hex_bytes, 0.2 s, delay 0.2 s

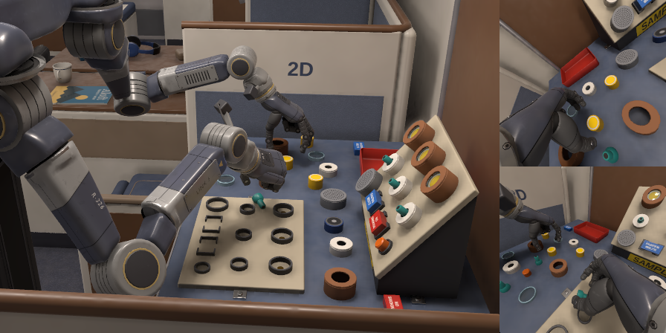R 21 622 1157, -18 82 55, 95 0 31, 21, tips 15 21 124, 15 72 125, 6 43 74, -10 40 66, -21 39 60. L 94 640 1366, 0 100 0, -100 0 7, 65, tips 15 -7 125, 24 -86 125, 6 -87 125, -10 -40 66, -21 -39 60. Base. Camera 699, 0 46 89, 100 0 0

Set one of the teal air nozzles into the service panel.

7FF80C80A800800800C59800800800800800800800800800800800800800800800800800800800800800532800800800800800800800800800800800800800800800800800800
